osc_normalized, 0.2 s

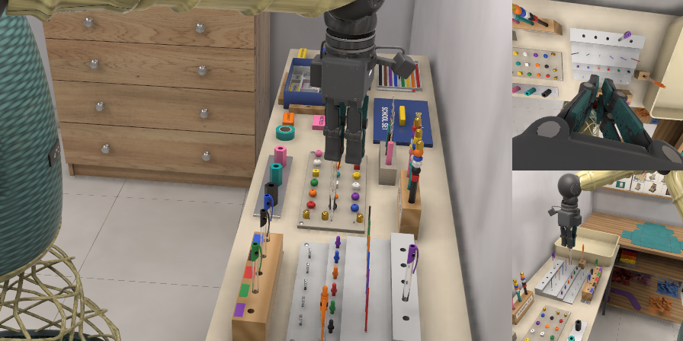R 695 -219 256, 2 1 -100, -31 -95 -1, 9. Camera 598 -1085 744, -3 85 -52, 100 3 0

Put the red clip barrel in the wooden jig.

[-0.263, -0.087, -0.047, 0.002, -0.003, 0.109, 1.00]
